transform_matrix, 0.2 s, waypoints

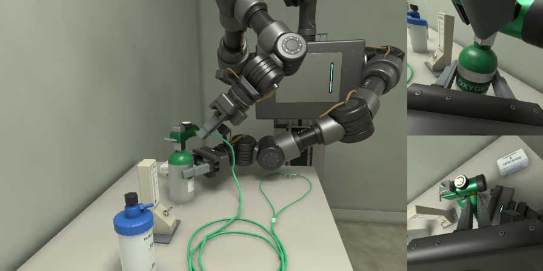R 524 -293 1021, -2 -71 -70, -95 24 -22, 10. L 557 -353 934, 69 -72 -4, -72 -69 0, 63. Camera 1290 -132 1229, -94 -20 -26, -19 98 -4
right matrix: -0.324 -0.946 -0.020 0.524 -0.660 0.241 -0.712 -0.293 0.678 -0.217 -0.702 1.021; gripper: 0.010
left matrix: 0.025 -0.722 0.691 0.557 -0.033 -0.692 -0.722 -0.353 0.999 -0.005 -0.041 0.934; gripper: 0.063

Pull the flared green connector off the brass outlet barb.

right matrix: -0.422 -0.901 0.100 0.525 -0.635 0.215 -0.742 -0.291 0.647 -0.377 -0.663 1.021; gripper: 0.000
left matrix: 0.024 -0.708 0.706 0.556 -0.046 -0.706 -0.707 -0.355 0.999 -0.016 -0.049 0.931; gripper: 0.054
